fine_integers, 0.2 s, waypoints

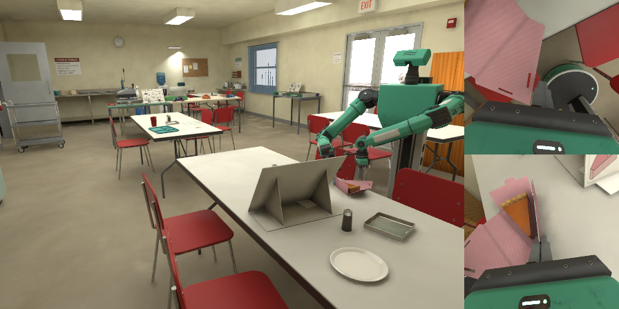R 706 -160 773, 45 54 -71, 77 -64 0, 1. L 530 -89 772, -5 1 -100, -82 -57 3, 0. Base. Camera 2226 509 1394, -69 -67 -27, -69 72 -2
70600,-15990,77276,-23859,-11230,-9937,102,53042,-8869,77208,27697,-14497,-689,0,0,0,0

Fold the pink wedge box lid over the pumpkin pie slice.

70593,-15958,76655,-23898,-11228,-9895,0,53164,-8827,77104,27700,-14475,-674,42,-2,-4,0
